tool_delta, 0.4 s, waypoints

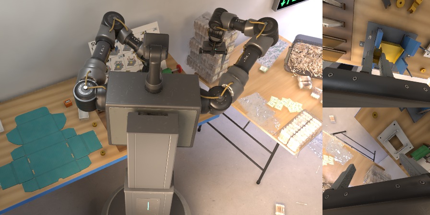R 331 1305 1410, 0 100 0, -100 0 0, 110. L 21 1416 1228, -1 100 0, 86 1 51, 16. Base. Camera 1557, 4 77 64, 100 -5 0

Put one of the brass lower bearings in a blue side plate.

R500500500 L489502512500499501484 B500500500
